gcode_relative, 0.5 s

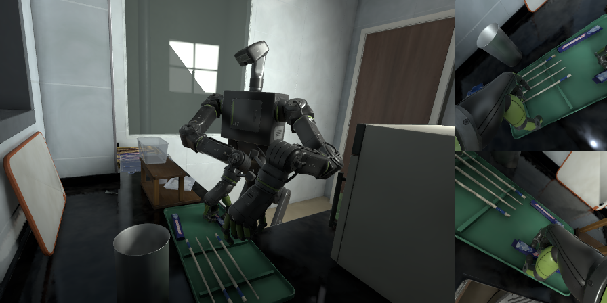R 457 143 801, -5 13 -99, 88 -47 -10, 8, tips 17 30 107, 18 62 107, 6 44 69, -10 40 61, -21 39 55. L 576 315 884, -23 3 -97, -85 48 22, 44, tips 15 -6 121, 15 -87 121, 6 -44 75, -10 -40 66, -22 -39 59. Base. Camera 1029 553 1214, -80 -55 -23, -58 81 7

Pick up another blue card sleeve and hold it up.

T1 G91 G1 X-1.3 Y0.4 Z36.5 A-0.5 B-0.7 C0.2 S0.0
T1 M100 (middle) 0.0 0.1 -4.9
T1 M100 (ring) 0.2 0.8 -3.2
T1 M100 (little) -0.7 1.2 -2.3
T2 G91 G1 X0.0 Y0.0 Z0.0 A0.0 B0.0 C0.0 S43.9
